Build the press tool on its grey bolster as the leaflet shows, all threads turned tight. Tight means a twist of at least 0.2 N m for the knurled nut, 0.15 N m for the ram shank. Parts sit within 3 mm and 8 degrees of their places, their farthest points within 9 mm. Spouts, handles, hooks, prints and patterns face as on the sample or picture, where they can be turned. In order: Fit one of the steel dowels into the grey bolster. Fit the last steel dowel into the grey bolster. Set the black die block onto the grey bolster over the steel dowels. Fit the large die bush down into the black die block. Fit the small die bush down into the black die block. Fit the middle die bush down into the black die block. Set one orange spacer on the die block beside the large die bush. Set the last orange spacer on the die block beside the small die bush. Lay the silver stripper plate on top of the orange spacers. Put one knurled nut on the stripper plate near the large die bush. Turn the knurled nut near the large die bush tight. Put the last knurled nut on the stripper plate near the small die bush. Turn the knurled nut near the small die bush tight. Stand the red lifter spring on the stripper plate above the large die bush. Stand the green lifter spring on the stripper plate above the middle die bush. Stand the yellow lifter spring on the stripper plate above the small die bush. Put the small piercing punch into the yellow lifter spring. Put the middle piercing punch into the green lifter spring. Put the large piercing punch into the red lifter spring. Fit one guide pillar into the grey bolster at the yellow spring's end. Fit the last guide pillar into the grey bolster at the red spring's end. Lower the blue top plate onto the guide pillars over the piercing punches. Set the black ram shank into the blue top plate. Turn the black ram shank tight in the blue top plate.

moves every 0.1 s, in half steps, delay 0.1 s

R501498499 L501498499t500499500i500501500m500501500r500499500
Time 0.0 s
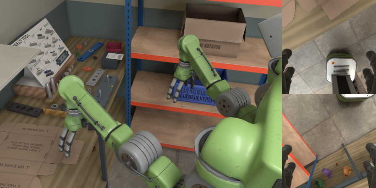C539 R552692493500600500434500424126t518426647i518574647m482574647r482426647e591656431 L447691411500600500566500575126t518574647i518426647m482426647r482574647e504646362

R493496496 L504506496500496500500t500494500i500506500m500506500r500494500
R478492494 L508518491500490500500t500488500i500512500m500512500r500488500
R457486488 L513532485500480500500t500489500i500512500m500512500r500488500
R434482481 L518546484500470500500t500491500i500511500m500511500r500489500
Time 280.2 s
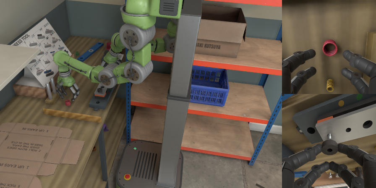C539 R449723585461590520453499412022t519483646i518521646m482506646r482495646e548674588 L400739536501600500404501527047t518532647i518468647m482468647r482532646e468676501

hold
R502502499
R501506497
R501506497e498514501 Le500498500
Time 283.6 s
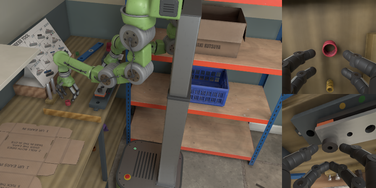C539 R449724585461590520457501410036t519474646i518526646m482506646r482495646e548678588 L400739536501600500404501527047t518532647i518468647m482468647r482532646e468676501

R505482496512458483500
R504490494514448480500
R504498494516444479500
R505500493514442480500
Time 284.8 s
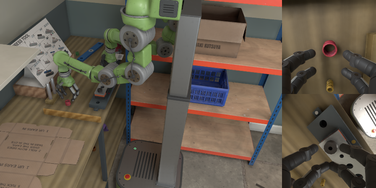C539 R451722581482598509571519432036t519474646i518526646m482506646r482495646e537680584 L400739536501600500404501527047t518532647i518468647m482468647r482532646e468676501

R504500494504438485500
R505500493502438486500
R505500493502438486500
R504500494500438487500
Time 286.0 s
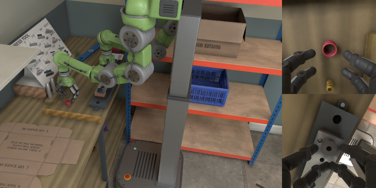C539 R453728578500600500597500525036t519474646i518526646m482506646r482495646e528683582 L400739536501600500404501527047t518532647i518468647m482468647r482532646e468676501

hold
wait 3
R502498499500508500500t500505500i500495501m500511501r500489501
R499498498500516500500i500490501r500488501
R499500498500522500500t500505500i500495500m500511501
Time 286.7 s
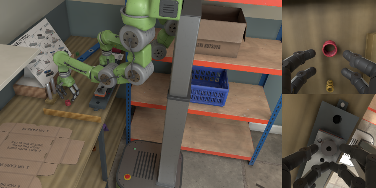C539 R453728578500600500598500521032t519477647i518524647m482508646r482492646e528682582 L400739536501600500404501527047t518532647i518468647m482468647r482532646e468676501

R496500497500534500500t500505500i500494499
R491498500500566500500t500502499m500497499r500504499
R486500503500598500500t500506497i500489496m500488496r500512496
R485500505500612500500t500510496i500483494m500482493r500518493
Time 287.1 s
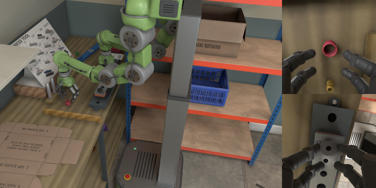C539 R451728578500600500599500483025t518479647i518520647m482515646r482486646e526680582 L400739536501600500404501527047t518532647i518468647m482468647r482532646e468676501

R486498507500614500500t500511496i500482493m500484493r500515493
R487498511500616500500i500483494m500490496r500510496
R491498513501616502500
R495498516501616502500
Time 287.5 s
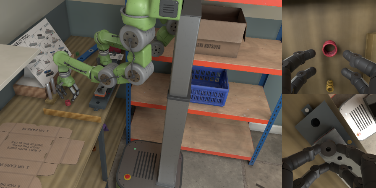C539 R448728580501600500561499421022t518480646i518518646m482506643r482494643e524677581 L400739536501600500404501527047t518532647i518468647m482468647r482532646e468676501

R499498516500616500500
R503498519500614500500
R506498517500614500500
R510498515500616500500
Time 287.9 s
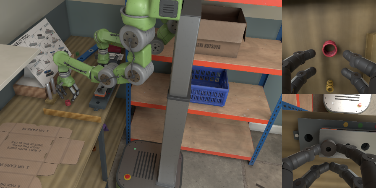C539 R447728584500600500481500402022t518481646i518518646m482506644r482494644e524673581 L400739536501600500404501527047t518532647i518468647m482468647r482532646e468676501

R513498514500616500500
R517498512500616500500
R520498508500616500500
R520498504500614500500
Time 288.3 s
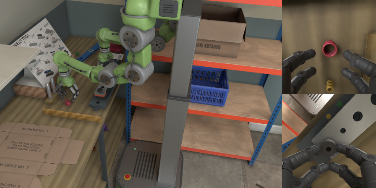C539 R449728587500600499413500450022t518481646i518518646m482506644r482494644e526669580 L400739536501600500404501527047t518532647i518468647m482468647r482532646e468676501

R520498499500614500500
R521498497500614500500
R521498492500616500500
R519498489500616500500
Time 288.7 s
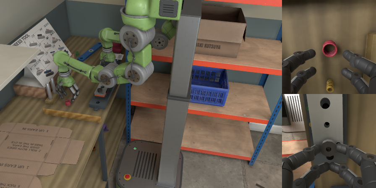C539 R454728587500600500409500542022t518481646i518519646m482506644r482494644e531666580 L400739536501600500404501527047t518532647i518468647m482468647r482532646e468676501

R515498486499616498500
R512498483499616498500
R508498480500616500500
R504498480500614500500
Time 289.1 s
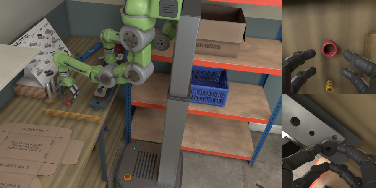C539 R456728584500600500472500596022t518481646i518519647m482506644r482494644e533667581 L400739536501600500404501527047t518532647i518468647m482468647r482532646e468676501

R502498481498608501500
R500498487498568501500
R501498493500526500500
hold
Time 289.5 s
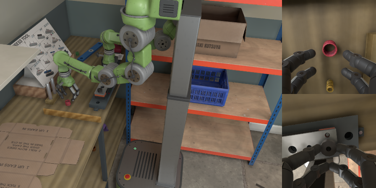C539 R456729582500600500532500595022t518481646i518519647m482506644r482494644e533667581 L400739536501600500404501527047t518532647i518468647m482468647r482532646e468676501

hold
R502498499500492500500t500507498i500487496m500493497r500507497e500512500 Le500498500
R503498501500484500500t500503499i500495499m500498499r500502499e500518500 Le500496500
R504498503500476500500t500499500i500501500m500501500r500499500
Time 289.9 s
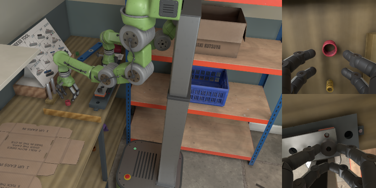C539 R456729582500600500531500595022t519481646i518519647m482506644r482494644e533669581 L400739536501600500404501527047t518532647i518468647m482468647r482532646e468675501

R504498503500464500500t500499500i500501500m500501500r500499500
R502500508500434500500t500498500i500502500m500502500r500498500
R501500515500406500500t500498500i500502500m500502500r500498500
R497500517500390500500t500495500i500503499m500507500r500493500
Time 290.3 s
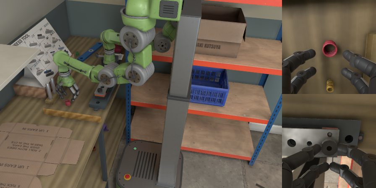C539 R456729583500600500493500600028t519478646i518522647m482508644r482492644e533671581 L400739536501600500404501527047t518532647i518468647m482468647r482532646e468675501

R494498514500388500500i500503499m500513501r500487501
R491498513500386500500t500498500i500501499m500513502r500487502
R488500512500386500500t500501500r500490502
R487500509500388500500m500505501
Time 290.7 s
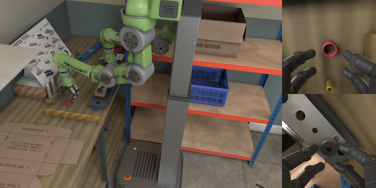C539 R455728586500600500422500562034t519474646i518524646m482520645r482480645e530675580 L400739536501600500404501527047t518532647i518468647m482468647r482532646e468675501

R485498505500388500500m500503501
R485498501500386500500
R485500496500386500500i500500501
R486500494500388500500
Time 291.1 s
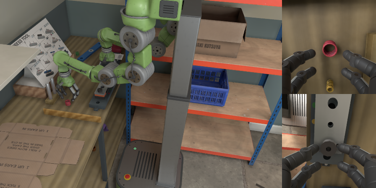C539 R451728588500600500401500484032t519476646i518524646m482524646r482477646e526679580 L400739536501600500404501527047t518532647i518468647m482468647r482532646e468675501

R487498491500388500500r500499500
R489498487500388500500
R490500485500388500500
R494500483500388500500
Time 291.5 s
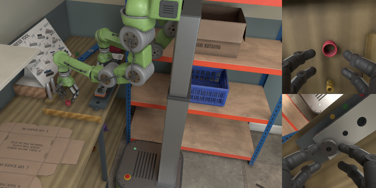C539 R448728586500600500445500416032t519476646i518524647m482524647r482476646e523682581 L400739536501600500404501527047t518532647i518468647m482468647r482532646e468675501

R497498481500388500500
R502498481498388501500
R505498482500386500500
R509498482500386500500
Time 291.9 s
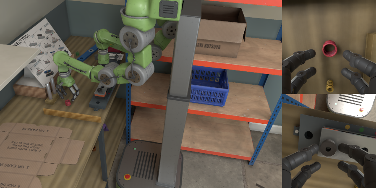C539 R447728582500600500515500401032t519476646i518524647m482524647r482476646e522685581 L400739536501600500404501527047t518532647i518468647m482468647r482532646e468675501

R513500485500388500500
R514500488500388500500
R517500489500388500500
R519498493500388500500e516502501
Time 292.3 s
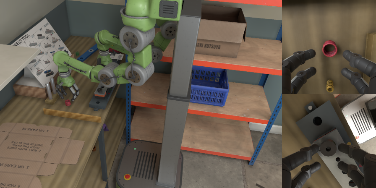C539 R450728579500600500589500454032t519476646i518524647m482524647r482476646e524688582 L400739536501600500404501527047t518532647i518468647m482468647r482532646e468675501

R519498497500388500500e518494500
R519500502500388500500e518496500
R517500503500394500500e513508500 Le500500500
R513500503500432500500
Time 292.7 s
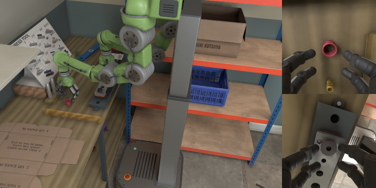C539 R453728579500600500597500524032t519476646i518524647m482524647r482476646e527688582 L400739536501600500404501527047t518532647i518468647m482468647r482532646e468675501

Re502502499 Le500508500
hold
hold
R499498498500506500500t500502500i500496499m500497500r500502500
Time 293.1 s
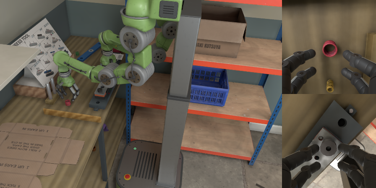C539 R454729579500600500585500552032t519476646i518524647m482524647r482476646e528688582 L400739536501600500404501527047t518532647i518468647m482468647r482532646e468676501

R499498498500514500500t500507500i500494499m500492500r500508500
R499498498500524500500t500510500m500490500r500510500
R496500497500534500500t500504500i500495500m500495500r500504500
R492500497500564500500t500498500i500501500m500496500r500505500
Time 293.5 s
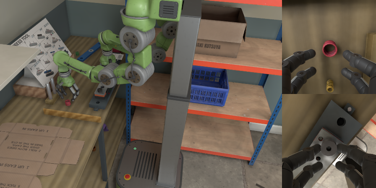C539 R454728579500600500590500543024t519480647i518521646m482518647r482482646e527688582 L400739536501600500404501527047t518532647i518468647m482468647r482532646e468676501

R487500497500594500500t500505498i500493498m500494498r500505498
R487500500500608500500t500514495i500482493m500484493r500516493
R486500503500610500500t500522491i500472487m500475487r500524487e488488499
R486498507501610502500t500522490i500471486m500478488r500521488e488492499
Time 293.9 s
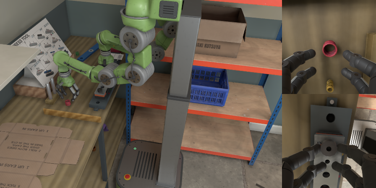C539 R451729578500600500599500484024t518480647i518520646m482509644r482490644e525685582 L400739536501600500404501527047t518532647i518468647m482468647r482532646e468676501

R488498508501610502500t500523490r500517491
R490498512500612500500t500522491i500471487m500483491
R494498514500612500500
R496498515500610500500
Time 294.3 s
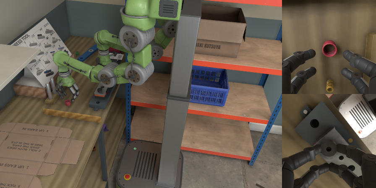C539 R448729581500600500556500417021t518482646i518519646m482505642r482494642e523682581 L400739536501600500404501527047t518532647i518468647m482468647r482532646e468675501

R501498515500610500500
R503498514500610500500
R507498514500610500500e505488497
R511498513501610502500e510492497
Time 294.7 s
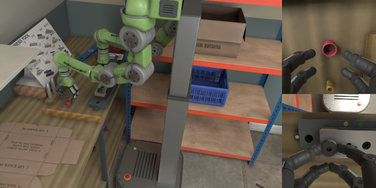C539 R447729584500600500478500403021t518482646i518519646m482505642r482494642e523678581 L400739536501600500404501527047t518532647i518468647m482468647r482532646e468675501

R512498512501612502500
R515498508500612500500
R516498505500612500500
R517498503500610500500e514492497
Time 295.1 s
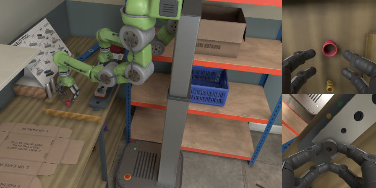C539 R450729587500600500413500450021t518482646i518519646m482505642r482494642e526675581 L400739536501600500404501527047t518532647i518468647m482468647r482532646e468675501

R518498500500610500500e514504497
R518498496500610500500
R517498494500610500500
R515498490500612500500
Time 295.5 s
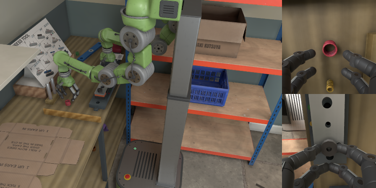C539 R454729587500600500408500538021t518482646i518519646m482505642r482494642e530672580 L400739536501600500404501527047t518532647i518468647m482468647r482532646e468675501

R514498487500612500500
R511498486500612500500
R508498485500610500500
R505498482500610500500
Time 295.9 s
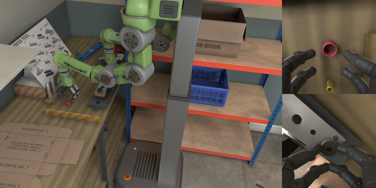C539 R456729585500600500456500590021t518482647i518519646m482505642r482494642e533668580 L400739536501600500404501527047t518532647i518468647m482468647r482532646e468675501

R503498483501604502500
R502498490501566502500
R501498497500524500500
R502498499
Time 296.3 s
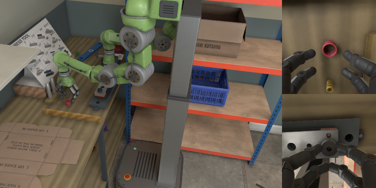C539 R456729582500600500523500597021t518482647i518519646m482505642r482494642e533668581 L400739536501600500404501527047t518532647i518468647m482468647r482532646e468675501

Re498552501
hold
hold
R503498501500494500500t500516494i500477491m500487494r500513494e502512499 Le500498500
R504498503500486500500t500506498i500492498m500495498r500505498e502518499 Le500496500
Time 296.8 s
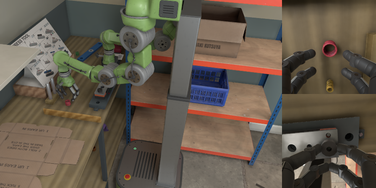C539 R456729582500600500522500598022t519482647i518519646m482505642r482494642e533669581 L400739536501600500404501527047t518532647i518468647m482468647r482532646e468675501

R504498503500478500500t500499500i500501500m500501500r500499500
R503500505500466500500t500499500i500501500
R501500511500434500500t500498500i500502500m500501500r500498500
R499500516500400500500t500498500i500502500m500502500r500498500
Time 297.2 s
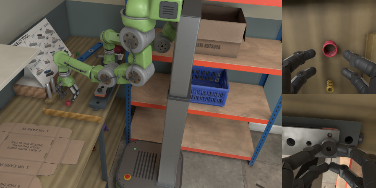C539 R456729583500600500492500600026t519479647i518521647m482507643r482492643e533672581 L400739536501600500404501527047t518532647i518468647m482468647r482532646e468675501

R495500516500384500500t500495500i500505500m500508501r500492501
R492500515500382500500t500495499i500503499m500513502r500489502
R488498512501382502500t500497500i500501500m500513503r500489503
R487498509500380500500t500501500m500510502r500491503
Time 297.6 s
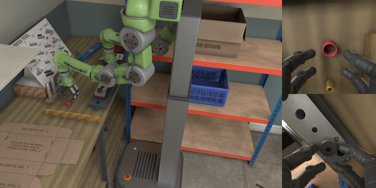C539 R455729587500600500426500568034t519474647i518525646m482515644r482484644e531675580 L400739536501600500404501527047t518532647i518468647m482468647r482532646e468675501

R485498505500380500500
R483498502500382500500m500503501
R483500497500382500500
R484500495500382500500r500499500
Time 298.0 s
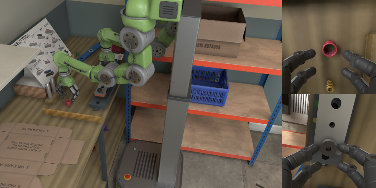C539 R451729588500600500401500486032t519476647i518524647m482523646r482477646e527679580 L400739536501600500404501527047t518532647i518468647m482468647r482532646e468675501

R487498491500380500500m500501500r500499500
R488498486500380500500
R491498482500382500500
R493500481500382500500
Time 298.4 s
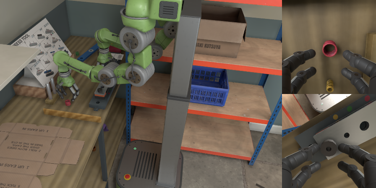C539 R448729585500600500447500415032t519476647i518524647m482524647r482476646e523682581 L400739536501600500404501527047t518532647i518468647m482468647r482532646e468675501

R497500481500380500500
R502498481500380500500
R506498481500382500500
R512500483500384500500
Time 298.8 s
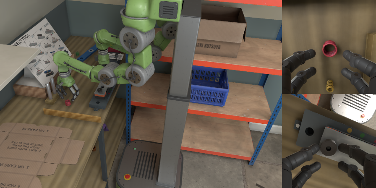C539 R447729582500600500533500405032t519476647i518524647m482524647r482476646e522685581 L400739536501600500404501527047t518532647i518468647m482468647r482532646e468675501

R514500484500382500500
R516498488498380501500
R518498491500382500500e516502501
R521500497500382500500e519496502
